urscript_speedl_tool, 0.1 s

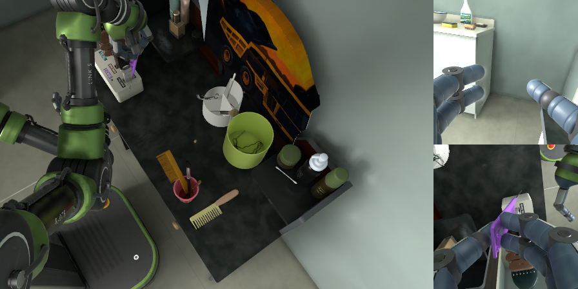R -144 718 526, -1 100 6, -89 2 -45, 0, tips 0 -12 147, 12 2 144, -12 1 143. L -357 923 524, -70 1 71, 71 -2 70, 42, tips 0 30 145, 12 -29 146, -12 -29 146. Base. Camera 1030, 7 92 38, 100 -8 0

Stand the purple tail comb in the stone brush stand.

speedl(in_tool([-0.258, 0.159, 0.039, 0.21, 0.25, -0.23]), a=5) # right
rq_move(255) # right
set_thumb([0.000, 0.000, 0.000]) # right
set_index([0.000, 0.000, 0.000]) # right
set_middle([0.000, 0.000, 0.000]) # right
speedl(in_tool([0.000, 0.000, 0.000, 0.00, 0.00, 0.00]), a=5) # left
rq_move(171) # left
set_thumb([0.000, 0.000, 0.000]) # left
set_index([0.000, 0.000, 0.000]) # left
set_middle([0.000, 0.000, 0.000]) # left
set_base([0.000, 0.000, 0.00])
